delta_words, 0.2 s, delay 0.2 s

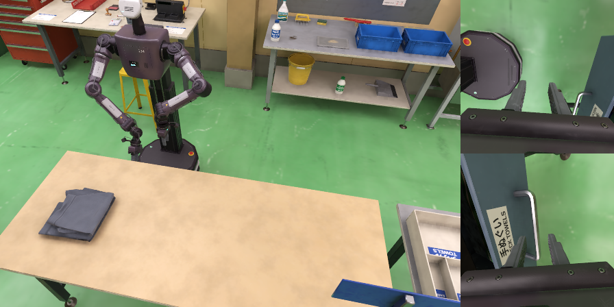R -618 1534 1390, -10 83 -54, 16 55 82, 36. L -411 1427 1488, -1 100 -5, -20 -6 -98, 37. Base. Camera 2217, 1 72 70, 100 -1 0

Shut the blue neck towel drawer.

R left 13 up 32 away 49 tipaway 5 tipright 1 open 18 L right 0
